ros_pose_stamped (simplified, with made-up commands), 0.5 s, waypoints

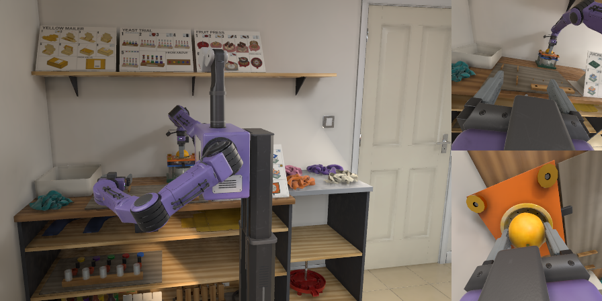R 146 -828 1013, 0 0 -100, 15 99 0, 69. L 458 -137 1053, -9 -100 0, -100 9 0, 94. Base. Camera 267 1318 1417, -18 -97 -17, -98 19 0
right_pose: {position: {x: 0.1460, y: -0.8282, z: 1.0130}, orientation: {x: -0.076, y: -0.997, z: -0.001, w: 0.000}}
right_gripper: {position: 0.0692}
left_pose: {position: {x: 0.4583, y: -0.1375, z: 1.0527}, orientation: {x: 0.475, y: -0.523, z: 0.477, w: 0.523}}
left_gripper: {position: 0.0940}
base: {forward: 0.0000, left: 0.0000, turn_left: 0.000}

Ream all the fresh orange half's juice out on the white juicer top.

right_pose: {position: {x: 0.1457, y: -0.8264, z: 1.0068}, orientation: {x: -0.067, y: -0.998, z: 0.000, w: 0.000}}
right_gripper: {position: 0.0614}
left_pose: {position: {x: 0.4584, y: -0.1387, z: 1.0522}, orientation: {x: 0.476, y: -0.523, z: 0.477, w: 0.523}}
